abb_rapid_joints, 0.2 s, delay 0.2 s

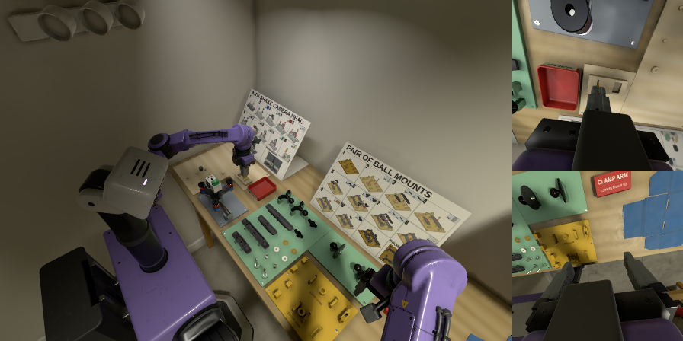R joints 169 68 41 98 56 150 142, 402 -409 228, 0 0 -100, 0 -100 0, 94. L joints 104 57 90 100 -37 -124 -93, 505 261 65, 0 0 -100, 1 100 0, 1. Torso joints 621. Base. Camera 102 -371 811, 42 57 -70, 79 -61 -2
T_ROB_R: MoveAbsJ [169.3,67.8,41.0,97.8,55.8,150.4,141.7], vmax, fine, tool0;
T_ROB_R: g_MoveTo 94.0;
T_ROB_L: MoveAbsJ [103.7,56.6,89.9,100.4,-37.4,-123.7,-92.7], vmax, fine, tool0;
T_ROB_L: g_MoveTo 1.1;
Set_torso [621.0];
Set_base [0.0,0.0,0.0];

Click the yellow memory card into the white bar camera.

T_ROB_R: MoveAbsJ [169.4,67.7,40.9,97.7,55.8,150.5,141.5], vmax, fine, tool0;
T_ROB_L: MoveAbsJ [119.2,60.1,87.2,107.3,-17.9,-136.0,-79.0], vmax, fine, tool0;
T_ROB_L: g_MoveTo 0.2;
Set_torso [620.2];
Set_base [0.0,-0.1,0.0];
